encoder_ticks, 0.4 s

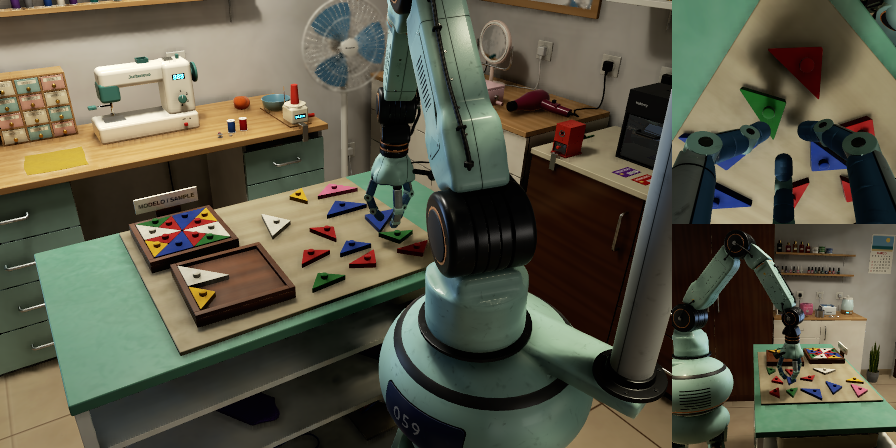R joints 124 35 114 10 35 -129, -270 -377 74, 1 -1 -100, 100 -5 1, 30, tips 0 -23 146, 20 12 147, -20 11 146. Torso joints 301. Base. Camera 592 374 672, -60 -65 -48, -73 68 -1
3463,2444,3348,2158,2443,576,30,0,-23,146,20,12,147,-20,11,146,301,0,0,2048

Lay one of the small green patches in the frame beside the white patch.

3486,2476,3337,2146,2419,607,31,0,-23,146,20,11,147,-21,12,146,301,0,0,2048
